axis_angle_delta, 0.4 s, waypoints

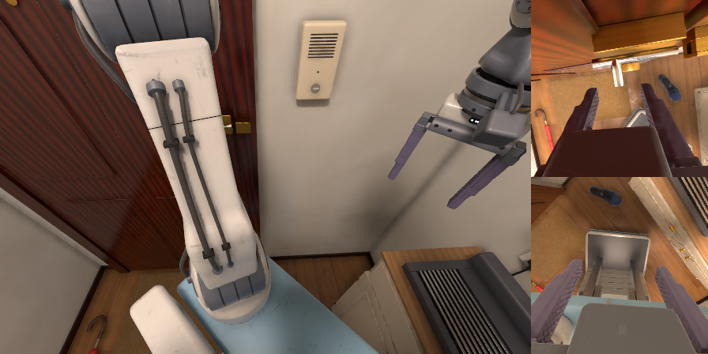R 562 14 1357, 0 0 -100, 0 -100 0, 80. L 497 553 1281, 22 21 -95, 66 -75 -1, 46. Camera 220 54 1618, 51 46 -73, 67 -74 0

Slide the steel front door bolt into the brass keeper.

right position: 0.0 0.0 0.0
left position: 1.0 1.0 -3.3; rotation: 0.21 -0.42 0.88 5.1
